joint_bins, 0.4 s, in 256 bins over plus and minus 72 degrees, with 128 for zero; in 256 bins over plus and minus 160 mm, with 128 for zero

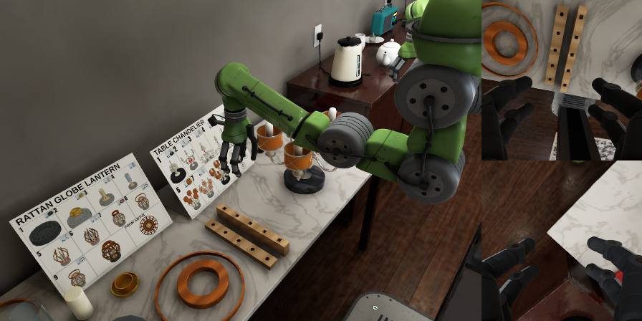R joints 55 -7 87 35 114 155 14, 335 -560 346, -1 1 -100, 70 71 0, 60, tips 19 -38 147, 18 38 147, -18 38 146, -18 -38 147. L joints 5 -9 92 30 121 146 -144, 521 235 343, 0 0 -100, 17 -99 0, 69, tips 18 43 147, 18 -42 146, -18 -43 147, -18 42 147. Torso joints 837. Base. Camera -28 808 923, 56 -59 -58, -76 -65 -8

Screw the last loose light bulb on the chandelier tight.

done
